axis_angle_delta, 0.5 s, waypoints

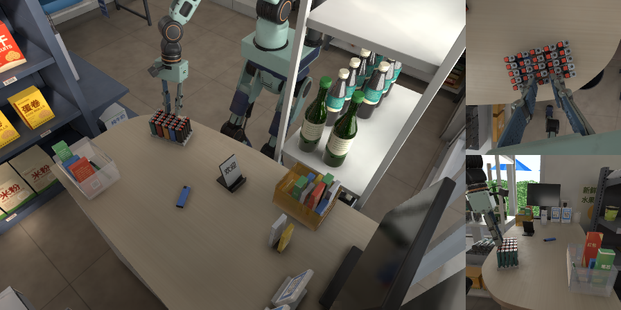R 544 -63 103, 22 6 -97, 32 -95 1, 29. Base. Camera 1054 640 866, -49 -40 -77, -64 77 0

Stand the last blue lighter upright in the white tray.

position: 1.0 1.3 3.7; rotation: 0.27 0.02 -0.96 21.4; gripper: 3.4
base: 0.0 0.0 0.0
